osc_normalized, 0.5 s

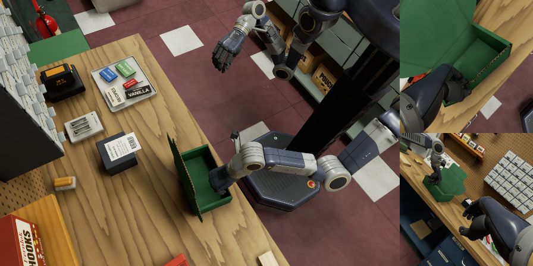R 371 -303 1062, 42 20 -88, 80 37 47, 26, tips 15 26 125, 21 68 126, 4 67 125, -12 68 122, -28 70 109. L 585 49 927, -24 8 -97, -92 29 25, 0, tips 14 -41 124, 18 -54 125, 4 -53 125, -13 -48 120, -27 -51 109. Base. Camera 859 267 1899, -27 -39 -88, -87 50 5

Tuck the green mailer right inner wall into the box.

[0.000, 0.000, 0.000, 0.000, 0.000, 0.000, 0.44, 0.000, 0.000, 0.000, 0.000, 0.000, 0.000, 0.000, 0.000, 0.000, 0.000, 0.000, 0.000, 0.000, 0.000, 0.000, -0.059, -0.292, 0.000, -0.009, 0.002, 0.426, 1.00, 0.000, 0.000, 0.000, 0.000, 0.000, 0.000, 0.000, 0.000, 0.000, 0.000, 0.000, 0.000, 0.000, 0.000, 0.000, 0.000, 0.000, 0.000]
